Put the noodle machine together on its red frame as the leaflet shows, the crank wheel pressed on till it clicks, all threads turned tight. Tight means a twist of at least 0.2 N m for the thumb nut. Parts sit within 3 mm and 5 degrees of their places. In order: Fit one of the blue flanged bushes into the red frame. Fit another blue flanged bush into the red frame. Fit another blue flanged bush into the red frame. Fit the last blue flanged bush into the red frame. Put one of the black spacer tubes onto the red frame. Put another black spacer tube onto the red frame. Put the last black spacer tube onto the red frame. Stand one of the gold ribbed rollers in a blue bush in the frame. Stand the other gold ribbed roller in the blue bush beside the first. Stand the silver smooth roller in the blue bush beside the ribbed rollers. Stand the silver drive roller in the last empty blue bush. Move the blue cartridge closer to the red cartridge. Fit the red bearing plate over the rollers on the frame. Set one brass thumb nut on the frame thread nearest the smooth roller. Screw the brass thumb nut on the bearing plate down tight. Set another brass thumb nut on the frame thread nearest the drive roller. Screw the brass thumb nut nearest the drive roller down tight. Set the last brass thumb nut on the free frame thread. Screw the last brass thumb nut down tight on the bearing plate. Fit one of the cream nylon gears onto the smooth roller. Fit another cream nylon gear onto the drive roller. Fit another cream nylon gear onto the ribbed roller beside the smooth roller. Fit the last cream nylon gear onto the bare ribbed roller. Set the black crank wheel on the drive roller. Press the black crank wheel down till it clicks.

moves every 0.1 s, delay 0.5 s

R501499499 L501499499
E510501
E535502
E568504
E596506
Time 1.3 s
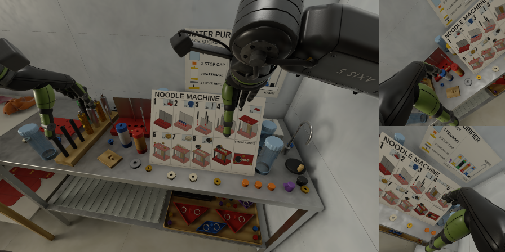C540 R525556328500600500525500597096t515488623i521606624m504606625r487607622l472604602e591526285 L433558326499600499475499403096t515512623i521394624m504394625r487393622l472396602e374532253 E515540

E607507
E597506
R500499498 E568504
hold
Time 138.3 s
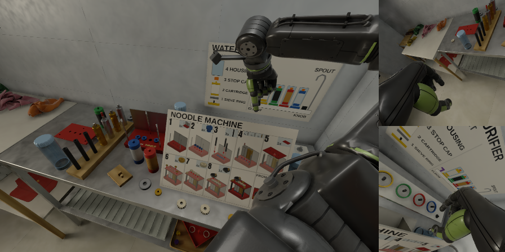C540 R559571362521593471549515586021t515522624i515572626m506544575r490540566l478539560e597516307 L385559256500600500557500418019t515477625i515430625m506457575r490460566l478461559e390532163 E456540

R546506485497517492500
R546506486497517492500
R546506486497517493500
R546506485497517493500
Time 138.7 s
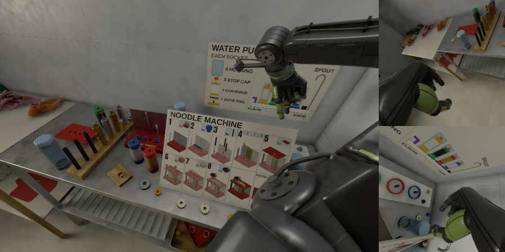C540 R579574355522590461571512569021t515522624i515572626m506544575r490540566l478539560e599513299 L385559256500600500557500418019t515477625i515430625m506457575r490460566l478461559e390532162 E456540

R543505486497516493500
R526503491498510495500
R508501497
hold
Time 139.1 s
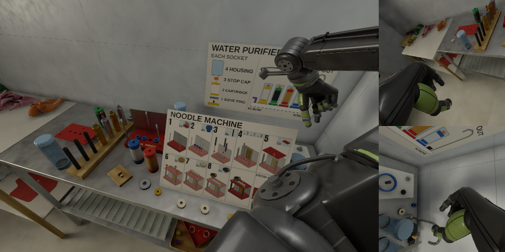C540 R599577349519586452588507547021t515522624i515572626m506544575r490540566l478539560e599511294 L385559256500600500557500418019t515477625i515430625m506457575r490460566l478461559e390532163 E456540

hold
hold
hold
hold
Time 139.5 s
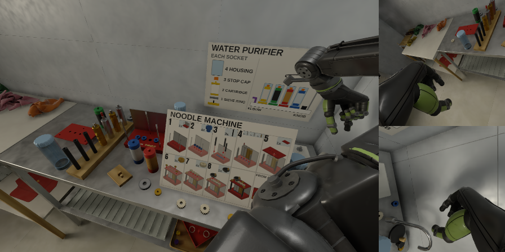C540 R616580343515582445596500527021t515522624i515572626m506544575r490540566l478539560e599511294 L385559256500600500557500418019t515477625i515430625m506457575r490460566l478461559e390532163 E456540

R499499501
hold
hold
hold
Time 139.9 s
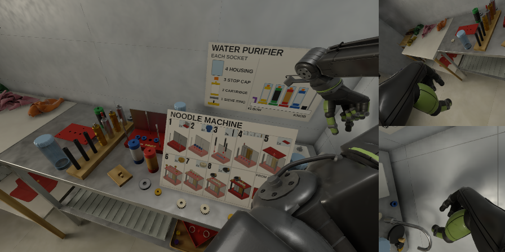C540 R616580343515582445596500527021t515522624i515572626m506544575r490540566l478539560e599511294 L385559256500600500557500418019t515477625i515430625m506457575r490460566l478461559e390532163 E456540

R507510496500501500500
R515522493
R521530492500501500500
R523533491
R522535491500501500500
R518535493
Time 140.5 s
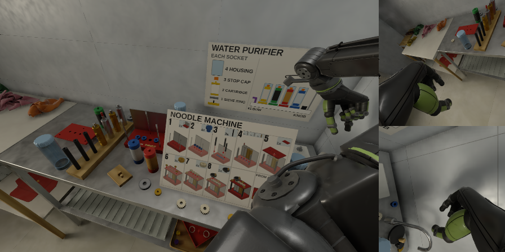C540 R616580343516582445596500527021t515522624i515572626m506544575r490540566l478539560e599511294 L385559256500600500557500418019t515477625i515430625m506457575r490460566l478461559e390532163 E456540

R510534496
R505534497501501500500
R501534498
R500533499
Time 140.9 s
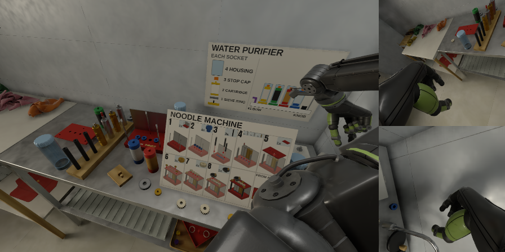C540 R624592340514582444597500525021t515522624i515572626m506544575r490540566l478539560e601514295 L385559256500600500557500418019t515477625i515430625m506457575r490460566l478461559e390532163 E456540

R499530500500500499500
R499526500500501499500
R499515499
hold
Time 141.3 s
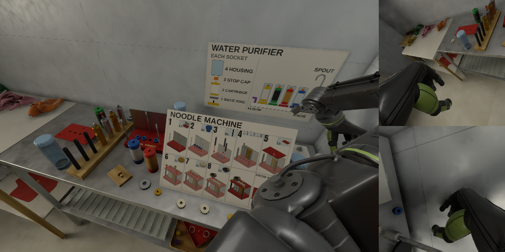C540 R629607338513582444597500524021t515522624i515572626m506544575r490540566l478539560e603520299 L385559256500600500557500418019t515477625i515430625m506457575r490460566l478461559e390532163 E456540

hold
hold
hold
R500510500
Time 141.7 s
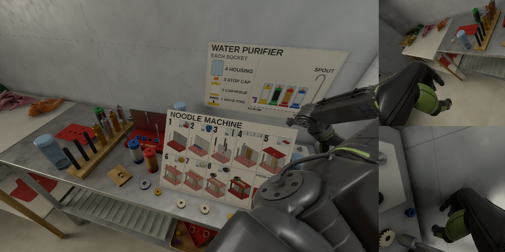C540 R630621338513582444597500523021t515522624i515572626m506544575r490540566l478539560e603527305 L385559256500600500557500418019t515477625i515430625m506457575r490460566l478461559e390532162 E456540

R500520501
R499525501
R500525501
R500523500
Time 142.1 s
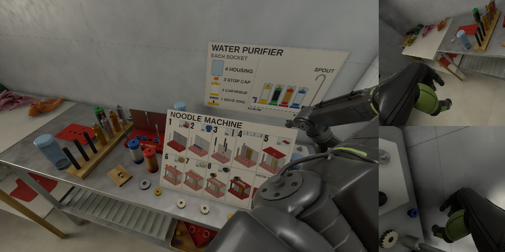C540 R630622338513582444597500523021t515522624i515572626m506544575r490540566l478539560e603528306 L385559256500600500557500418019t515477625i515430625m506457575r490460566l478461559e390532163 E456540

R499520500
R499518499
R499515499
R499509499
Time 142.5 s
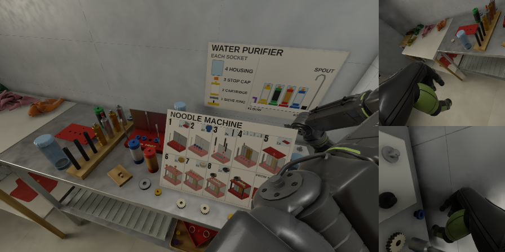C540 R630630338513582444597500523021t515522624i515572626m506544575r490540566l478539560e602532310 L385559256500600500557500418019t515477625i515430625m506457575r490460566l478461559e390532163 E456540

R499502500
hold
hold
hold
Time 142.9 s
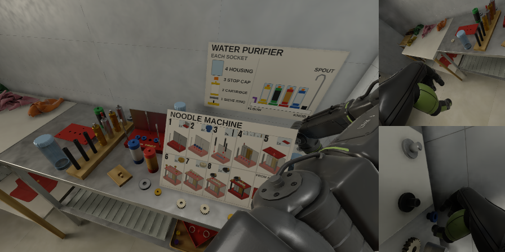C540 R630639339513582444597500523021t515522624i515572626m506544575r490540566l478539560e601538314 L385559256500600500557500418019t515477625i515430625m506457575r490460566l478461559e390532162 E456540

hold
Rt499511500i500489500
R499498500t500504500i500494499m500500499r500500499
Rt500503500i500495499m500499500
Rt500501499i500496499
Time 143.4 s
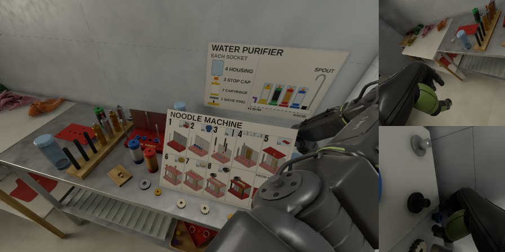C540 R630642339514582444597499523021t515522624i515572626m506544575r490540566l478539560e601539316 L385559256500600500557500418019t515477625i515430625m506457575r490460566l478461559e390532162 E456540

Rt501510498i501489498m500500498r500500499l501500499
Rt502518495i503482495m500500497r500500497l501500497
Rt502521494i503479493m500500497
Rm500500497r500500497l501500497
Rt502521493m500500497r500500497l501501498
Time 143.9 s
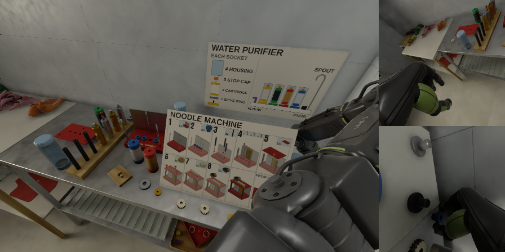C540 R630642339514582444597499523013t515527624i515565625m506544574r490540566l478539560e601539316 L385559256500600500557500418019t515477625i515430625m506457575r490460566l478461559e390532162 E456540

Rt502522493m500500497l501501498
Rm500500497r500500497l500500498
hold
R499497500t502521493m500500497r500501497l500500498
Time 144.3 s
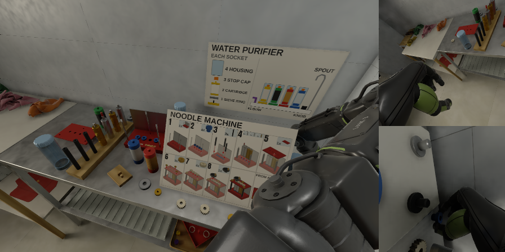C540 R630642339514582444597499523010t515528624i516562625m506543572r490540563l479539557e601539316 L385559256500600500557500418019t515477625i515430625m506457575r490460566l478461559e390532162 E456540

R499488500
R499478499m500500497l500501498e505488487
R499471499
R499466499m500501498r499501499l500501499
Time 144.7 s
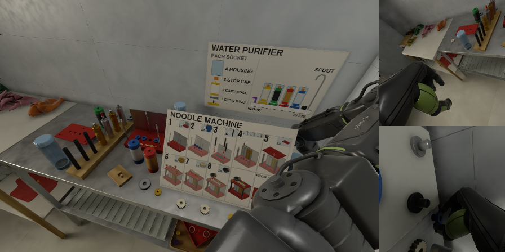C540 R630642339514582444597499523009t515529624i515562625m506543567r490540560l479540554e601539316 L385559256500600500557500418019t515477625i515430625m506457575r490460566l478461559e390532162 E456540

R500458500
R500451500
R499448499i504480492m500501500r500502499l500501499
R498447499
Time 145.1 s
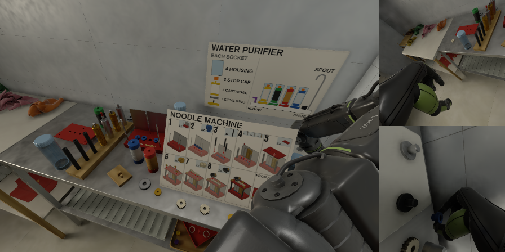C540 R630635339514582444597499523009t515529624i515562625m506544564r491541557l479540552e602536313 L385559256500600500557500418019t515477625i515430625m506457575r490460566l478461559e390532162 E456540

R494447501
R489448504
R479451506
R470455509500499501500e495488494
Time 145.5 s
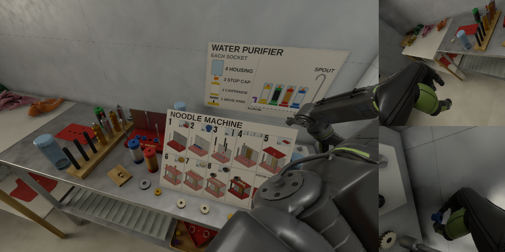C540 R630617339514582444597499523010t515529624i515562625m506544563r490542557l478541551e603527305 L385558256500600500557500418019t515477625i515430625m506457575r490460566l478461559e390532162 E456540

R464462511500497501500e496492498
R460469512501494503500t505521493
R457478513502488505500
R455486513502484506500
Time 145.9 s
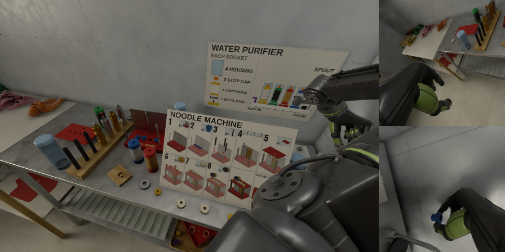C540 R626595340513582445597499523010t514529624i517562625m506545563r490543556l478542550e602517296 L385558256500600500557500418019t515477625i515430625m506457575r490460566l478461559e390532163 E456540

R454491513502483507500
R454492514503483507500
R454492514503482507500
R454492514503482507500
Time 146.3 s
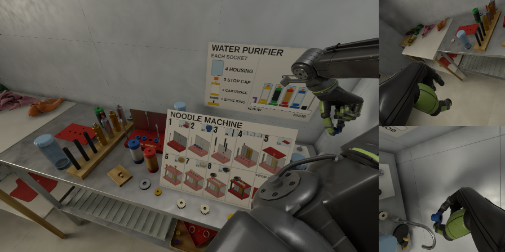C540 R611580345515583447595502530010t515529624i517562625m506545563r490543556l478542550e600512294 L385559256500600500557500418019t515477625i515430625m506457575r490460566l478461559e390532163 E456540

R454493514503482507500e492495510
R455493514503482507500e490493510
R454492513503482507500
R455492513503483508500
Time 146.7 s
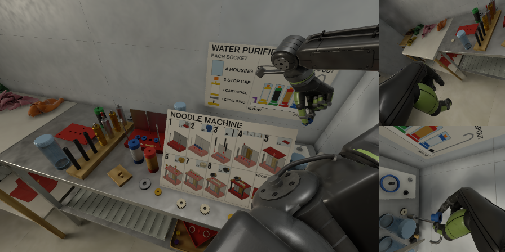C540 R591576352520587455584509554010t516529624i517562625m506545563r490543556l478542550e599512296 L385559256500600500557500418019t515477625i515430625m506457575r490460566l478461559e390532163 E456540

R456492513503483508500
R457493514503483507500
R460493512503484506500
R467494510503487506500
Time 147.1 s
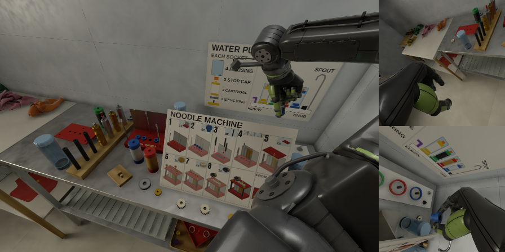C540 R572573358523591464565513575010t516529624i517562625m506545563r490543556l478542550e596511301 L385559256500600500557500418019t515477625i515430625m506457575r490460566l478461559e390532163 E456540

R481496505502492504500
R494498501
hold
hold
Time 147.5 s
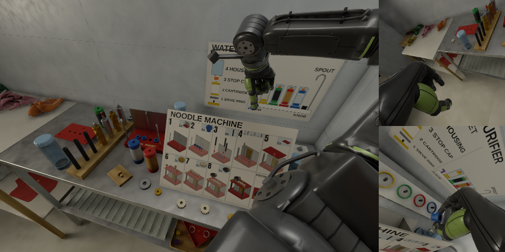C540 R553570364522594474543515589010t516529624i517562625m506545563r490543556l478542550e594514308 L385558256500600500557500418019t515477625i515430625m506457575r490460566l478461559e390532163 E456540

hold
hold
hold
R501499499
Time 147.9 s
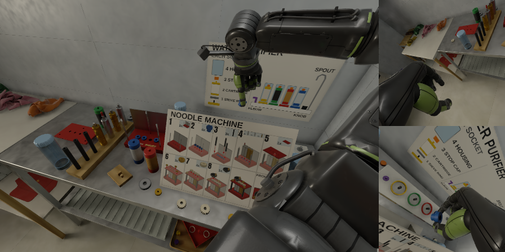C540 R546569367520595478533515593010t516529624i517562625m506545563r490543556l478542550e593516312 L385559256500600500557500418019t515477625i515430625m506457575r490460566l478461559e390532162 E456540

Rt504521493
hold
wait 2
R500500499500499500500
R501502498501497499500
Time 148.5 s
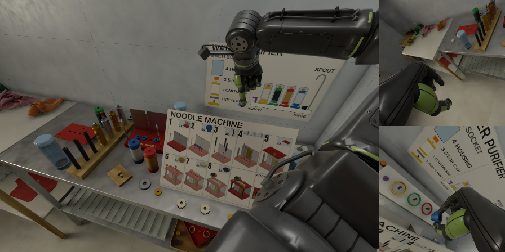C540 R546569367520595478533515593010t516529624i517562625m506545563r490543556l478542550e593516312 L385559256500600500557500418019t515477625i515430625m506457575r490460566l478461559e390532162 E456540

R500504498501495499500e505507501
R498505498502493498500e506514505
R496506498502491498500e507518506
R494506499502490498500e506522508
